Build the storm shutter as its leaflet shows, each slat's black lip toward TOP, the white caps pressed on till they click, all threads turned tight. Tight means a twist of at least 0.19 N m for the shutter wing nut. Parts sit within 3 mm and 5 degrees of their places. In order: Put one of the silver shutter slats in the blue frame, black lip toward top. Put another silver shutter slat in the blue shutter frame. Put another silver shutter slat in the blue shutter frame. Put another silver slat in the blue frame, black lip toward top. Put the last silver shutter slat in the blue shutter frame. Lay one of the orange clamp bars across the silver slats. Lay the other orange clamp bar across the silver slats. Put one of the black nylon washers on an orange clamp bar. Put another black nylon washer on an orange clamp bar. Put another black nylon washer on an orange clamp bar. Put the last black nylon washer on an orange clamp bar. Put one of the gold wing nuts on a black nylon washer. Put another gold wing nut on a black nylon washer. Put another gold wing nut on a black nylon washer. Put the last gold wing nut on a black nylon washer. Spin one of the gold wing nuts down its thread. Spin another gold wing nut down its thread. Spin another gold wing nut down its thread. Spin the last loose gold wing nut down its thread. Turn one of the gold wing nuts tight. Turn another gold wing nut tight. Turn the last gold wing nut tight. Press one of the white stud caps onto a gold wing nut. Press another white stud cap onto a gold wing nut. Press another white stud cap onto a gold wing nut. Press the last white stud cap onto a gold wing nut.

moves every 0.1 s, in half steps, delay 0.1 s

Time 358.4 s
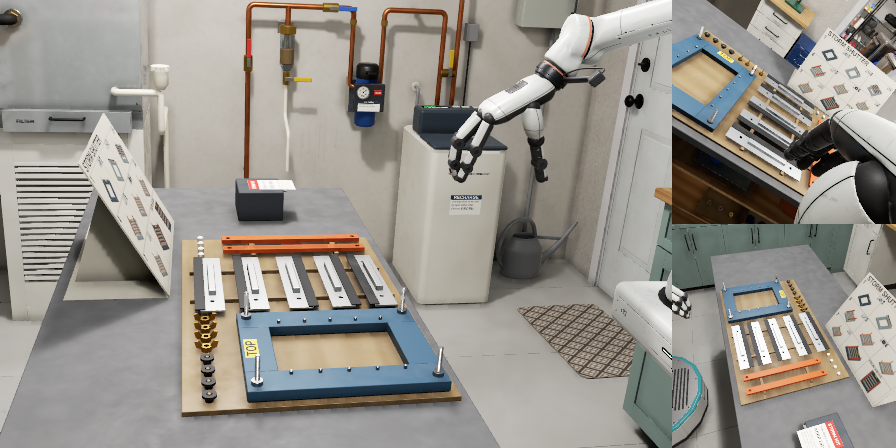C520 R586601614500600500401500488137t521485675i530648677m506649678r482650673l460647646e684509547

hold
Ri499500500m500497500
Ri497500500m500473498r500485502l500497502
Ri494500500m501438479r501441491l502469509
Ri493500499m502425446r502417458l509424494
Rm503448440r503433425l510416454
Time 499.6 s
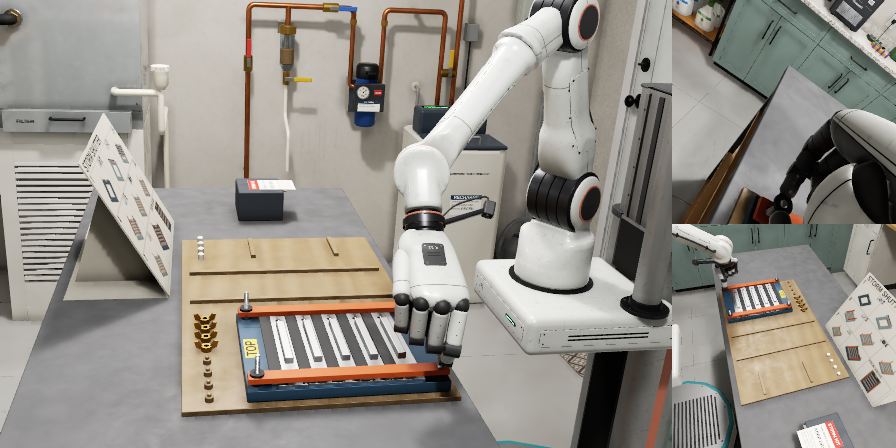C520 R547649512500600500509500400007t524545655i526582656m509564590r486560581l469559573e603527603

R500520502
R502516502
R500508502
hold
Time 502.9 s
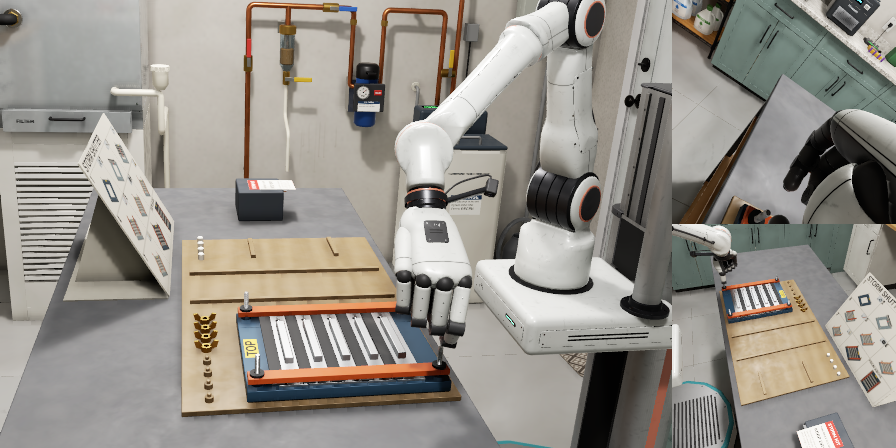C520 R547639512500600500509500400016t524540654i524593657m509562605r486557594l470555584e607525606

hold
Rt500499502i500501503
Rt501491511i498513513
Rt499472521i496533520
Rt501454518i498545514
Rt498461509i500536504
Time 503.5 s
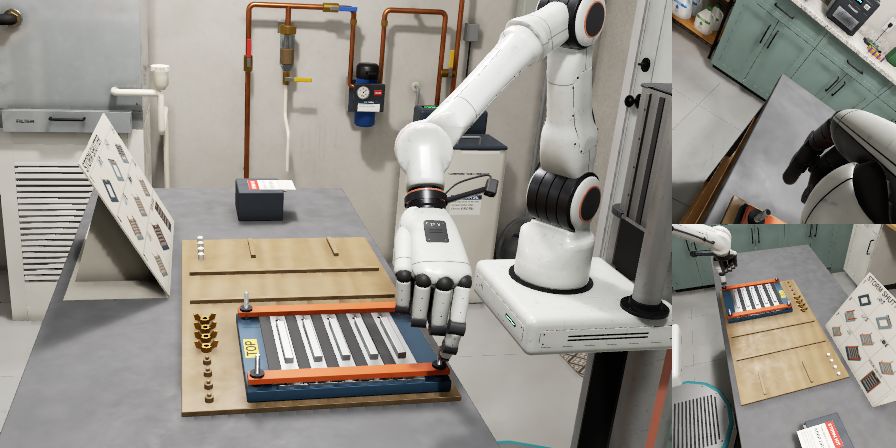C520 R547639512500600500509500400064t524510676i520629678m509562605r486557594l470555584e607525606

Rt497475500i501516500
Rt497490498i500506499
Ri500502499
Rt500498499
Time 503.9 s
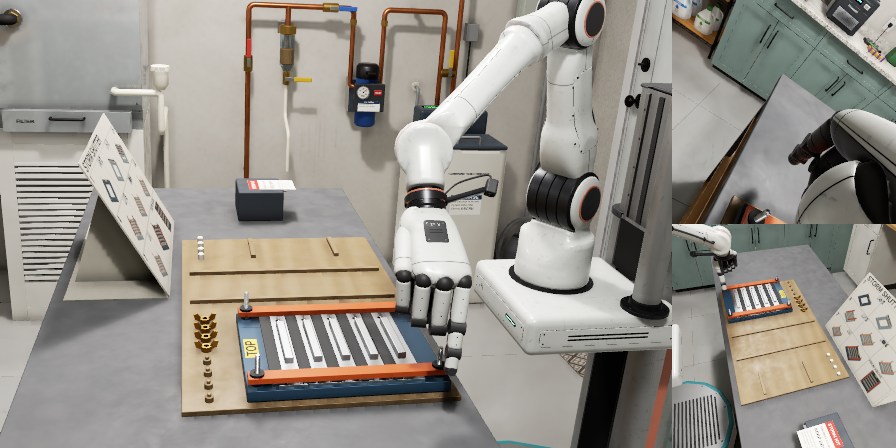C520 R547639512500600500509500400097t521486676i521647677m509562605r486557594l470555584e607525606

Rt500503501i500498501
R491500505500504500500t500509501i500495500
R477500509500512500500t500514501i500490500
R453500518500522500500t500512500i500488500
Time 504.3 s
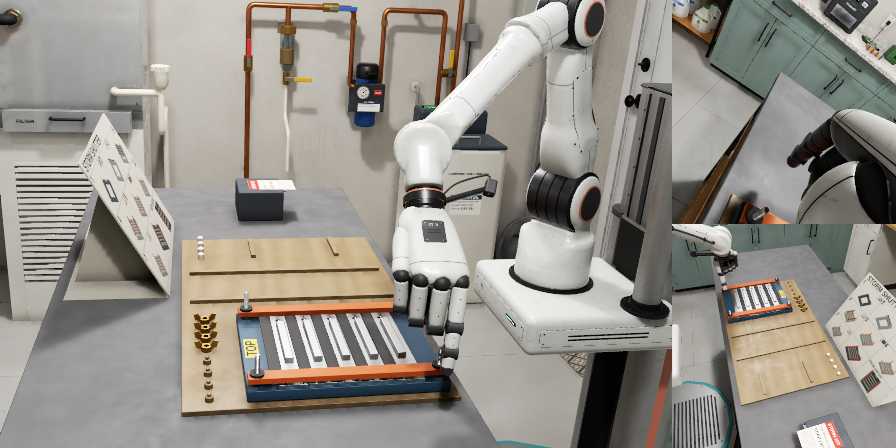C520 R546639512500600500507500400087t522492677i521640678m509562605r486557594l470555584e607525606

R426502526500534500500t500511500i500488500
R409504532500542500500t500512500i500488500
R400504535500546502500t500513500i500488500
R398502534500548502500t500511500i500488500
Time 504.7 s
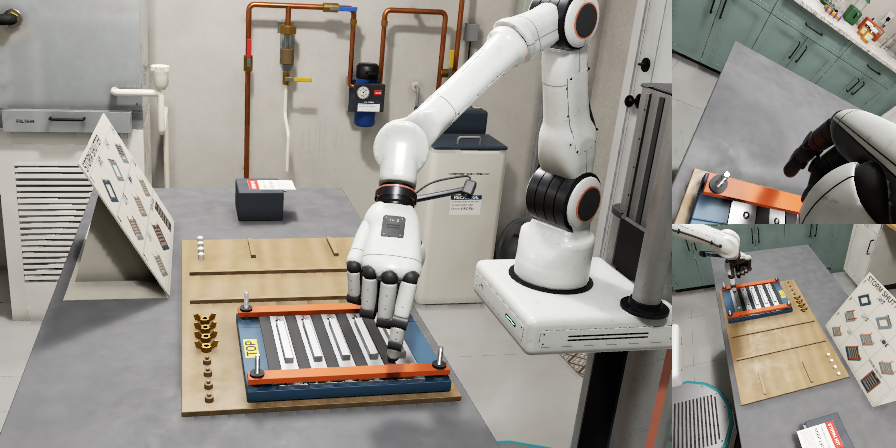C520 R529640518501600500480500402063t522508677i521623678m509562605r486557594l470555584e604526606

R396502536502550502500t500510500i500488500
R396502536501548504500t500510500i500488500
R398502534501548504500t500510500i500489500
R396502534501548504500t500509500i500495500
